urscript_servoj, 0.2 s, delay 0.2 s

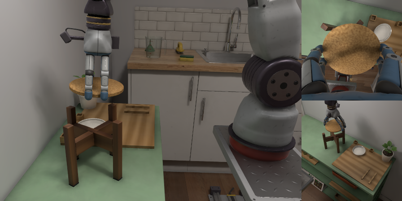R joints 2 11 117 0 48 77, 743 -18 247, 7 -1 -100, 20 -98 2, 126, tips 19 -75 145, 18 74 146, -18 74 146, -18 -76 145. Torso joints 408. Camera 599 613 451, 0 -93 -36, -100 -1 3
servoj([0.0370, 0.1938, 2.0364, -0.0046, 0.8379, 1.3397])
rq_move(0)
set_thumb([0.019, -0.075, 0.145])
set_index([0.018, 0.074, 0.146])
set_middle([-0.018, 0.074, 0.146])
set_ring([-0.018, -0.076, 0.145])
set_torso([0.408])

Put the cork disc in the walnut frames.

servoj([-0.0170, 0.3044, 2.0233, 0.0132, 0.8057, 1.3279])
rq_move(16)
set_thumb([0.018, -0.059, 0.149])
set_index([0.018, 0.051, 0.152])
set_middle([-0.018, 0.050, 0.152])
set_ring([-0.018, -0.048, 0.152])
